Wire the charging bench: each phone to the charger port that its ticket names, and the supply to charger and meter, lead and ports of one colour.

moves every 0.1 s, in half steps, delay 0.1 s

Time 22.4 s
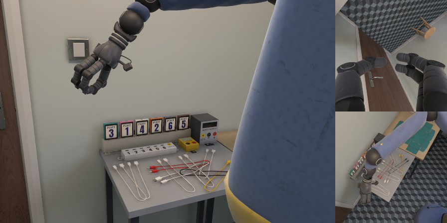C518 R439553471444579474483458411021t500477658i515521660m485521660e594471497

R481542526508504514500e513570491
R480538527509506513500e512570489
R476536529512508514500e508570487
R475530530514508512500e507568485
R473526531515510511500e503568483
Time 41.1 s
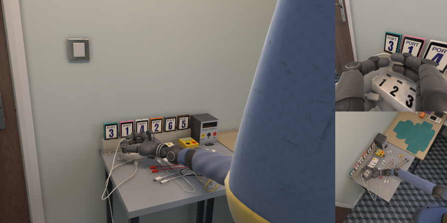C518 R464625542418505557557492582002t500486659i515507658m485514659e573587395

hold
hold
hold
hold
hold
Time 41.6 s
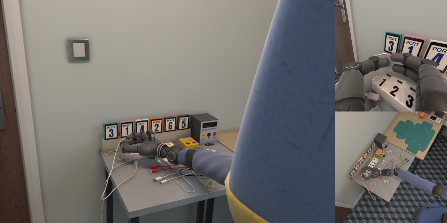C518 R464625543418505557557492582002t500486659i515507658m485514659e573587395

hold
hold
hold
hold
hold
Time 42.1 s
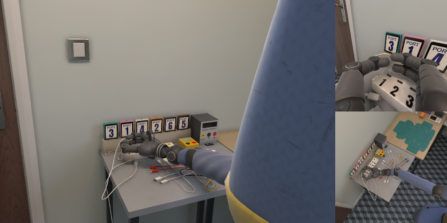C518 R464625542418505557557492582002t500486659i515507658m485514659e573587395

hold
hold
hold
hold
hold
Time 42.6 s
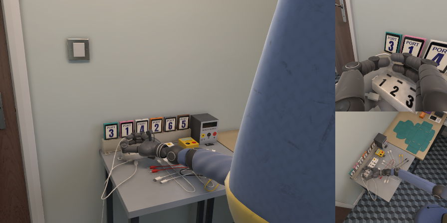C518 R464625542418505557557492582002t500486659i515507658m485514659e573587395

hold
hold
hold
hold
hold
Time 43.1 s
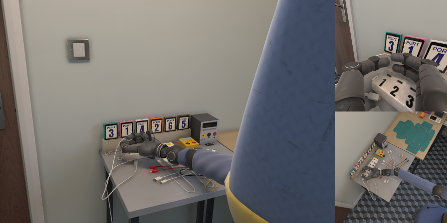C518 R464625542418505557557492582002t500486659i515507658m485514659e573587395

hold
hold
hold
hold
hold
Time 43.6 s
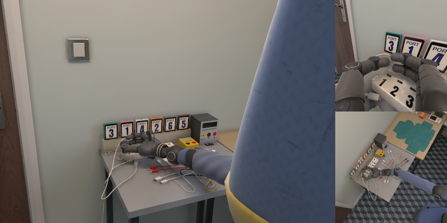C518 R464625542418505557557492582002t500486659i515507658m485514659e573587395

hold
hold
hold
hold
hold
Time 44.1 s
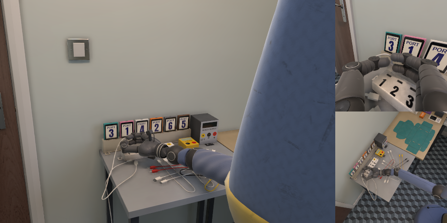C518 R464625542418505557557492582002t500486659i515507658m485514659e573587395

hold
hold
hold
hold
hold
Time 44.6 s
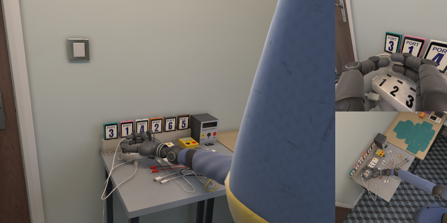C518 R464625542418505557557492582002t500486659i515507658m485514659e573587395

hold
hold
hold
hold
hold
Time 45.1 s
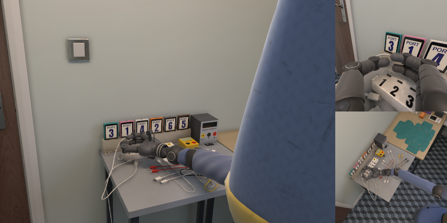C518 R464625542418505557557492582002t500486659i515507658m485514659e573587395

hold
hold
hold
hold
hold
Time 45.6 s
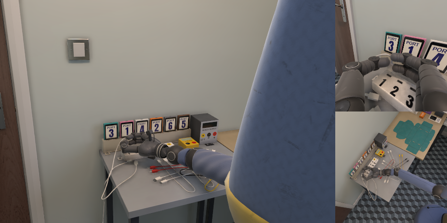C518 R464625542418505557557492582002t500486659i515507658m485514659e573587395

hold
hold
hold
R503494493500500497500
R507492490501500494500
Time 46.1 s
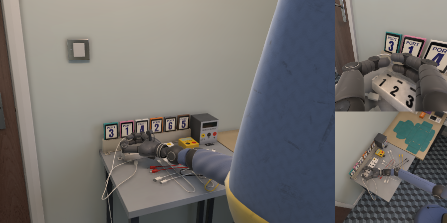C518 R464625542418506557557492582002t500486659i515507658m485514659e573587394

R515492487500500493500
R517492486501500492500
R517492486501498492500
R516494484500498493500
R515496487500500493500
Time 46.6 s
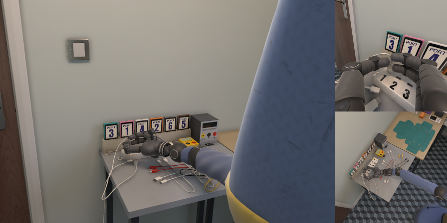C518 R468624539418512557555487582002t500486659i515507658m485514659e577589390

R509494489500500493500
R505494494
hold
hold
hold
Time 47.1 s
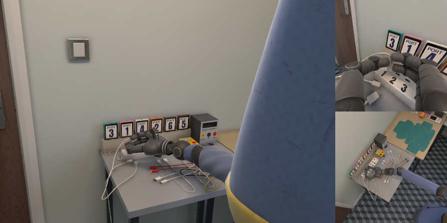C518 R469624538419515557555486582002t500486659i515507658m485514659e578590388

hold
hold
hold
hold
hold
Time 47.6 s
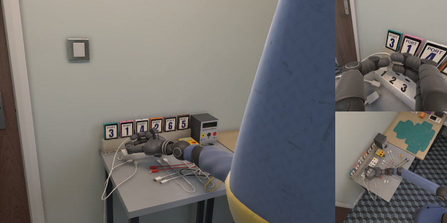C518 R469624538419514557555486582002t500486659i515507658m485514659e578590388

hold
hold
hold
hold
hold
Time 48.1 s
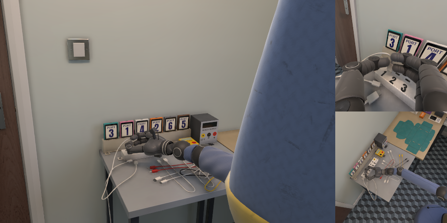C518 R469624538419514557555486582002t500486659i515507658m485514659e578590388

hold
R497498500501500502500
R494498502
R492498503501500504500
R491496504501500504500
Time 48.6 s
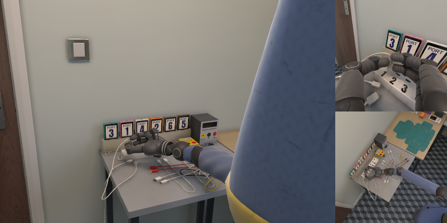C518 R468624539419513557555486582002t500486659i515507658m485514659e578589389

R491498504501500504500
R491496504501500504500
R492498503501500504500
R492498503501500504500
R492500503501500504500
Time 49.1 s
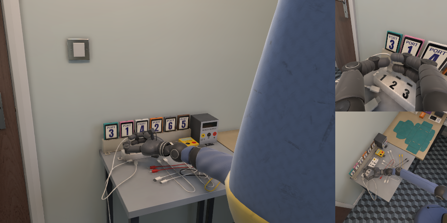C518 R466624540418510557556488582002t500486659i515507658m485514659e576588392

R492498503501500504500
R492498503501500504500
R491498504
R494502502501500502500
R499508498
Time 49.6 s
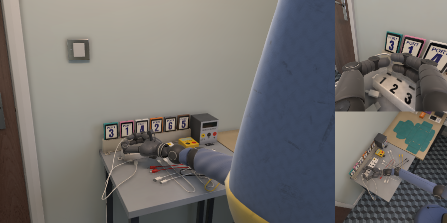C518 R464625542418507557556490582002t500486659i515507658m485514659e574587395

R500510497
R500508497
R500504497
hold
hold
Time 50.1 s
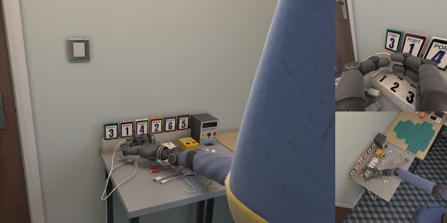C518 R464627542418506557556490582002t500486659i515507658m485514659e574587396

hold
Rt500512492i500495498m500489496
R500504497500492500500t500518488i500490495m500484493
R500510497500484500500t500521485i500488493m500482491
R502514499500492500500t500521485m500481491
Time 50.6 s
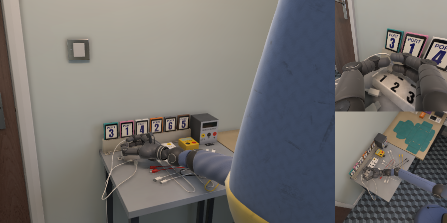C518 R464627542416506554553490584001t500486660i515506657m485513659e576586400

R500514497500508500500t500522484i500489493m500481491
R498516494500522500500
R498516494499526498500m500480491
R499518496499514498500
R502520499498498501500
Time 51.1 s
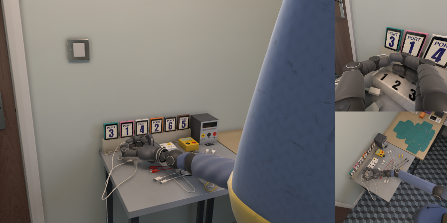C518 R464629542422506562561489578000t500487660i515505658m485514660e571587392

R503518500498494501500
hold
hold
hold
hold
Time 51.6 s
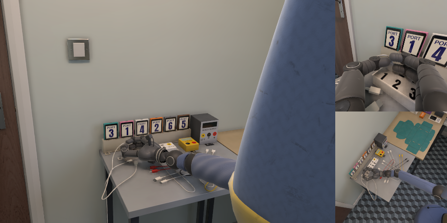C518 R464629542420506559559491580000t500487660i515504658m485514660e572587395

hold
hold
R500508497
R500502497i500489493
R500500497t500515489i500495496m500485493
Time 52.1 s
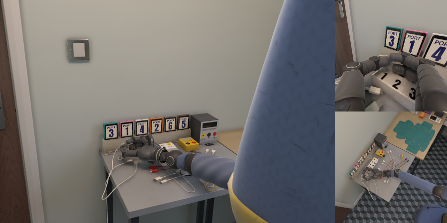C518 R464629542420506559559491580000t500487660i515503657m485514660e572587394

Rt500502495i500511503m500497498
Rt500493499i500519505m500505500
Rt500491499m500507500
R500498497t500491499i500514503m500507500
Rt500496499i500506501m500504500
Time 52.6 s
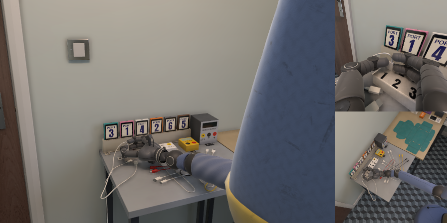C518 R464630542420506560559490580015t500480659i515516659m485518660e572587394

Rm500501500
Rt500501500
hold
hold
R504496495t500499500i500501500
R509496491
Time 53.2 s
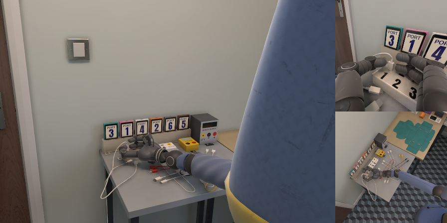C518 R464629542420506560559490580020t500478658i515520660m485521660e573587393

R522494482500498497500
R530492474500500493500
R538484468500512476500
R539476462499522457500
R536468464495526445500e513516415
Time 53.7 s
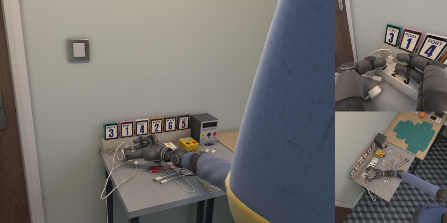C518 R472628536427520565562481576021t500477658i515521660m485521660e576591378

R531468471491526440500e513508449
R527468479488524438500e494500477
R520468481484514436500
R516470481481504435500
R516470484478498435500
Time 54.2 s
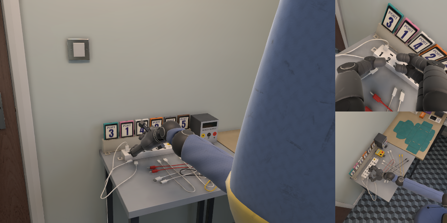C518 R480621530459560569554455571021t500477658i515521660m485521660e577592374

R511472487475480430500
R507476490471458425500
R503482498469436426500
R496490505467422433500
R489492508465416441500
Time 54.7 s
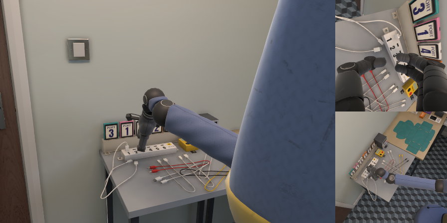C518 R482618528484590541490458590021t500477658i515521660m485521660e580584408

R485492506465418451500
R485496506468424462500
R486500505470430472500
R488504504477432482500
R487508502481430491500
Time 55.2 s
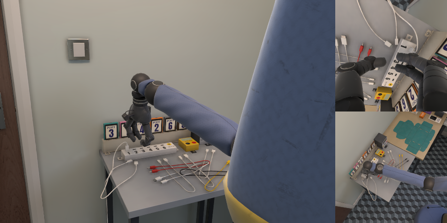C518 R479620529499600510425492566021t500477658i515521660m485521660e560573420

R487512502487422495500
R488512504492414496500
R487518502496412498500
R490524503497414500500
R493530500499428498500
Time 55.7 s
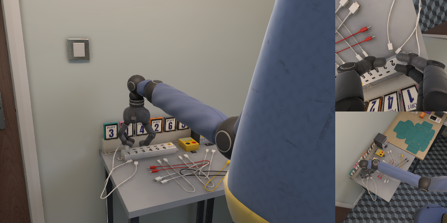C518 R475625530499600501400499497021t500477658i515521660m485521660e552567425

R494532499499446498500
R496526498499468498500
R500520497500484500500
R503512498
hold
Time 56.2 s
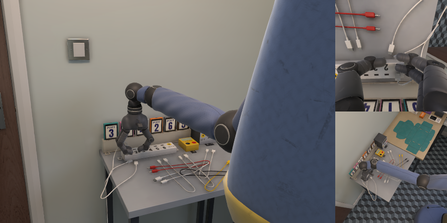C518 R475632530500600500405500469021t500477658i515521660m485521660e553565428

hold
hold
hold
R501502484500508500500
R505510472500516500500
R508520460500520500500
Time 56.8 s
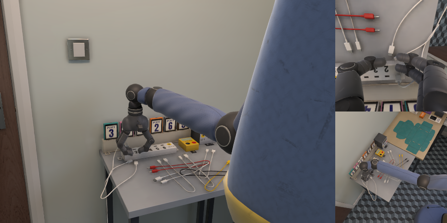C518 R475634527500600500403500475021t500477658i515521660m485521660e553567426

R508524460500520500500
R506530467500516500500
R502528479500512500500
R502524489
R501516494
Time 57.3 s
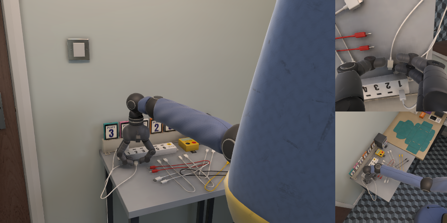C518 R476641521500600500401500487021t500477658i515521660m485521660e557571420

R500510497
R500504497
hold
R499496498
hold
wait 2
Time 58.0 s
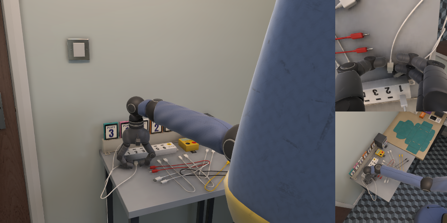C518 R476643521500600500401500487021t500477658i515521660m485521660e557571421

R500500497
R500504497
R500508497
R500510497
Rt500505501i500496501m500496501
hold
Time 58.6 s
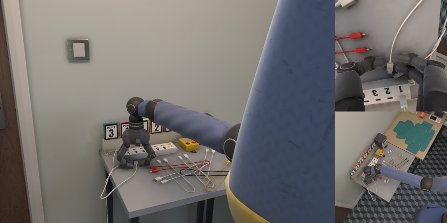C518 R476644521500600500401500487020t500478658i515520659m485520659e557571421

R502510496i500496501m500496501
Rt500503501i500496501m500497501
Rt500499500i500499500m500499500
Rt500503498i500497499m500496499
Rt500507496i500495497m500494497
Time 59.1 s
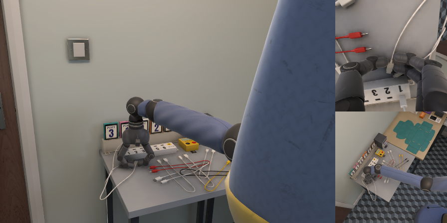C518 R476644521500600500401500487011t500482657i515515659m485516659e557571421

Ri500494498m500494498
Rt500507497m500493498
Ri500496499
R504508495t500507497
R504510495i500497499m500492498
hold
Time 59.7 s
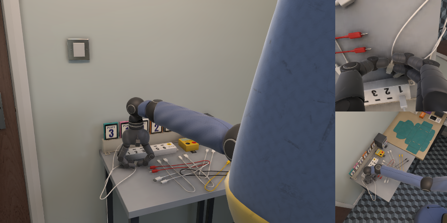C518 R476644521499600501401500487007t500484656i515511658m485516658e557571421

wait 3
R504506495
R504498495
R507484495497504500500
R512468499500512500500t500508497i500496499m500491498
R524456503502532503500
R541454505505554507500t500509496m500492498
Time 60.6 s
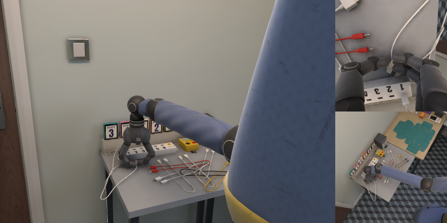C518 R478640522499600501400499493005t500485658i515510658m485514659e558573418

R560462509506576508500i500496498m500491497
R574470514511592509500t500509495i500495498
R570478516517594510500
R556480517524588513500
R530480518533578518500t500510494m500491497
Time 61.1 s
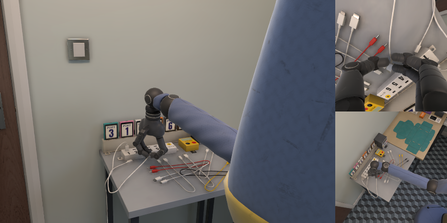C518 R494631526494598516427484566003t500485659i515508658m485513659e573582409

R510482517539570524500
R491482519545562532500
R480482519549556541500
R472484520549552551500
R471484521545548564500
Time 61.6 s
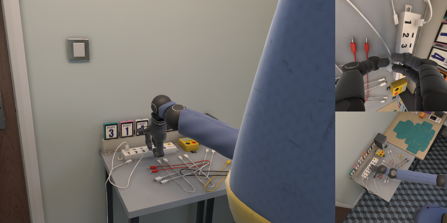C518 R493627532486584553477445580003t500485659i515508658m485513659e597586408

R468486520536538575500e485534396
R467490519530526584500e471534383
R467494519520512587500e480524406
R468498518510498586500
R470498519503486584500
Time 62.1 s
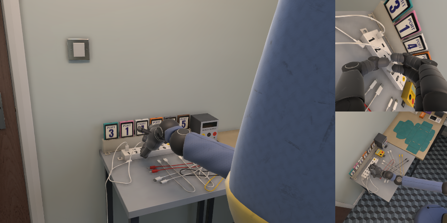C518 R483624539453544576546438564003t500485659i515508658m485513659e593592385

R468504518496476584500
R467506519492466582500
R468508518491468570500
R472506515494476553500
R476506507499484533500
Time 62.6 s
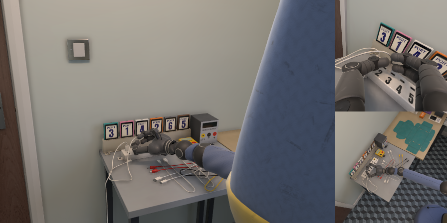C518 R475625544422510562558475577003t500485659i515508658m485513659e591589396

R486504505502492516500
R494500499
R498498497
hold
hold
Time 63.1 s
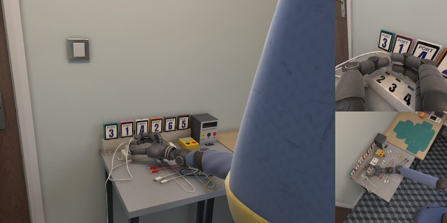C518 R472626545419501558557481580003t500485659i515507658m485513659e589588401

hold
hold
R507494493501498502500
R514492488501496502500
R521492485500494503500
R520490483500492503500
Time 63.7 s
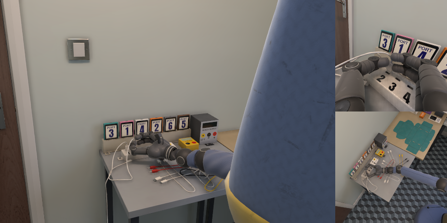C518 R474625544418500557556481581003t500485659i515507658m485513659e592588400

R521492485500492503500
R515492487
R509494491
R501494494500498500500
hold
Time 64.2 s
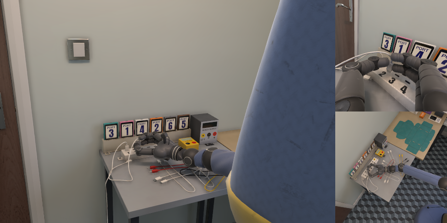C518 R477624541415500553553482583003t500485659i515507658m485513659e596589400

R500496497
hold
hold
hold
R496496501498500497500
R491496504497502495500
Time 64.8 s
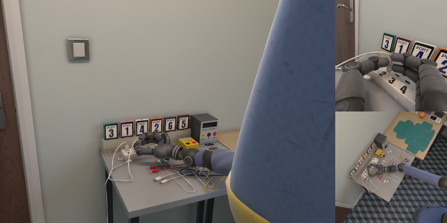C518 R477624541415501553552483584003t500485659i515507658m485513659e596589400

R487496506495502493500
R486498505494502495500
R487496506494500495500
R489496505495500493500
R490496507495502493500
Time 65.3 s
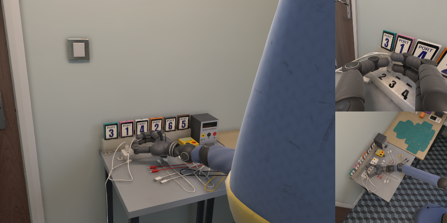C518 R474624544416508553552484584003t500485659i515507658m485513659e593588402

R489498505495502493500
R488498504494502495500
R489498505494500495500
R492500503497500495500
R498504501
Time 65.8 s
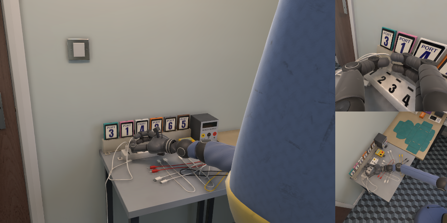C518 R471625546417514554552485584003t500485659i515507658m485513659e591587403

R499508496
R499508496
hold
Rt500511493i500496498m500490496
R500498497
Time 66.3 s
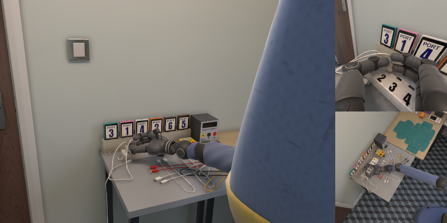C518 R471627546417514554552485584002t500485659i515507658m485513660e591587403

hold
hold
R500498497500498500500t500514491i500495497m500488495
R500504497500490500500t500520487i500490494m500483492
R500508497500484500500t500522485i500488493m500481491
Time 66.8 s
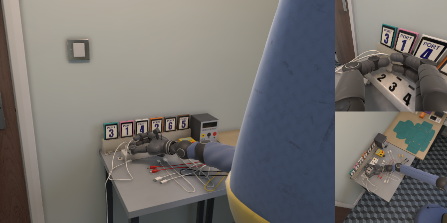C518 R471627545416514552550485585001t500486660i515506658m485513659e592587405

R502512499500494500500t500522484
R500516497500510500500i500489493m500480490
R498516494500522500500t500523483i500489493
R498518494500526500500
R499520498500512500500
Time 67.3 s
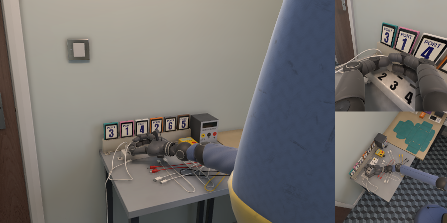C518 R471629545420514558556485582000t500486660i515503657m485513660e588588401

R502522499499498498500
R504522502499494498500
hold
hold
R502510499
